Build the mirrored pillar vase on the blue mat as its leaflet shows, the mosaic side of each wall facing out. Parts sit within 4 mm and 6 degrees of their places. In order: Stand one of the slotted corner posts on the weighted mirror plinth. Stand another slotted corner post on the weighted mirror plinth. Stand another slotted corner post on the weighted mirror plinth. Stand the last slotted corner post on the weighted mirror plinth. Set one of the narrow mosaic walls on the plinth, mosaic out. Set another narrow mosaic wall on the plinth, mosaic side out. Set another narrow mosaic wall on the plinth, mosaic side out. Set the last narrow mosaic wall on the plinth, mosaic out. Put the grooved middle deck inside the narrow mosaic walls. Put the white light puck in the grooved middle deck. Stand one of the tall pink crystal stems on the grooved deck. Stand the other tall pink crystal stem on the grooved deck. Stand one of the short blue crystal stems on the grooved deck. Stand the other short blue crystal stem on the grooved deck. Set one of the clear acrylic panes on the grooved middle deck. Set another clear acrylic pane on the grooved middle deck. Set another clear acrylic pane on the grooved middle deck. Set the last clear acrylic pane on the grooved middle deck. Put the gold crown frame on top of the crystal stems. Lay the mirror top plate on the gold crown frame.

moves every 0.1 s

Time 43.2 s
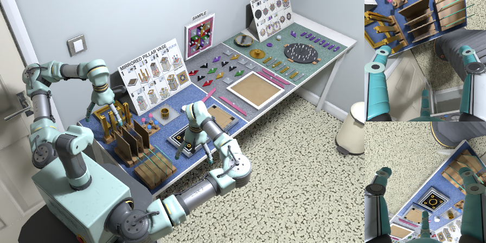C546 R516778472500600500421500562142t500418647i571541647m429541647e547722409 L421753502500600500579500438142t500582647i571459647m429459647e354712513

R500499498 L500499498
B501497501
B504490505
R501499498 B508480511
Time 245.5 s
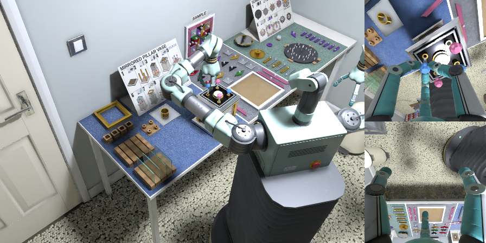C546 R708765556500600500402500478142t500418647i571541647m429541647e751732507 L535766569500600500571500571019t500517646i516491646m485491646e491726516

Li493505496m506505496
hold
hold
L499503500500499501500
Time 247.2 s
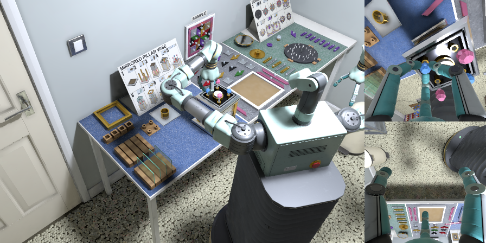C546 R708765556500600500402500479142t500418647i571541647m429541647e751732507 L535775569499600499570501572019t500517647i515491646m484492646e491733517

Lt500495498i495503498m505503498
Lt500498499i498501499m502501499
Lt500501500i501500500m499500500
Lt500502500i502499500m498499500
Lt500504500i503499500m497499500
Lt500504500i504498500m496498500
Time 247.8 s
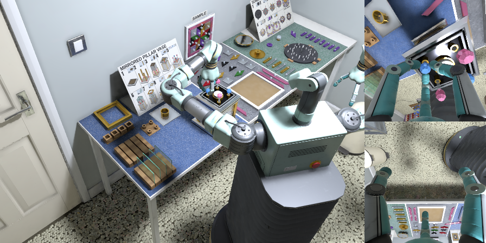C546 R708765556500600500402500478142t500418647i571541647m429541647e751732507 L535775569499600499570501572025t500520647i518490646m482490646e491733517

Lt500505500i503499500m497498500
Lt500503500i502499500
L500497498i501499500
L500487498
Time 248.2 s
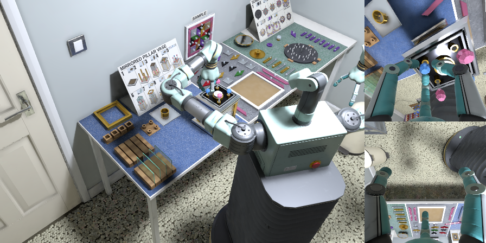C546 R708765556500600500402500478142t500418647i571541647m429541647e751732507 L535775569499600499570501572031t500524647i520489646m480489646e491733517

L499476497
L492466489
L483463479m500499501
L471476464
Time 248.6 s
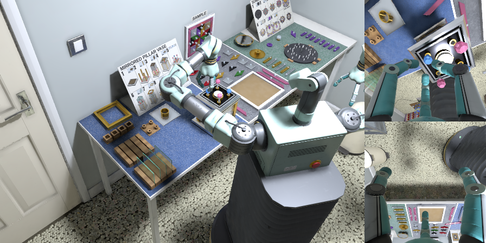C546 R708765556500600500402500478142t500418647i571541647m429541647e751732507 L533766566499600500570501571031t500524647i520488646m479488646e490727515

L462493453500501500500
L456509446
L454518444
L454522443
